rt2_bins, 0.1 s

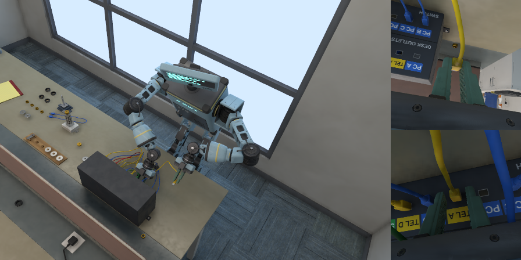R 651 21 55, 70 -1 -72, 0 100 -1, 28. L 552 223 180, 72 -1 -70, 1 100 0, 13. Base. Camera 1348 673 1568, -62 -30 -72, -55 83 12

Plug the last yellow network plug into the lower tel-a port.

0 121 128 136 128 128 128 191 128 128 128 128 128 128 255 128 128 128
